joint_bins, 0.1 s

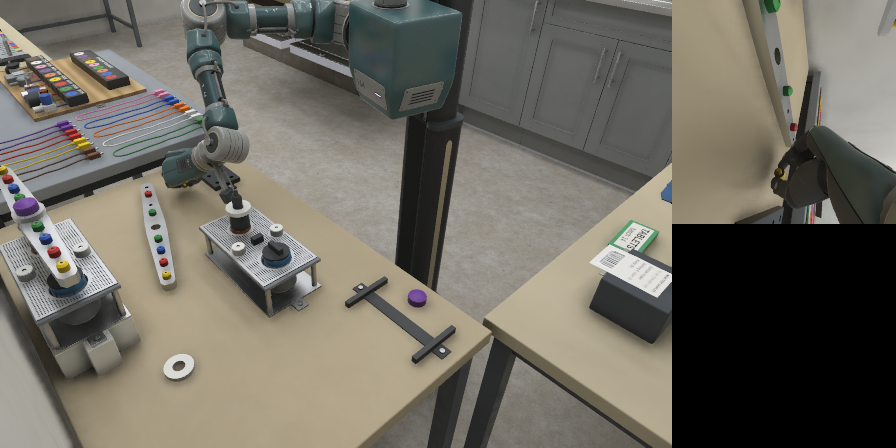R joints 97 15 -125 100 55 -100 83, 531 -122 823, -12 -70 -70, 99 -15 -1, 4, tips 16 33 124, 15 60 126, 6 44 68, -10 41 61, -22 40 55. Torso joints 622. Base. Camera 666 937 1458, -36 -71 -60, -89 46 -1

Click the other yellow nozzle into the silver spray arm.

128 128 127 128 128 128 129 0 128 128 128 128 128 128 128 128 128 128 128 128 128 128 128 127 128 128 128
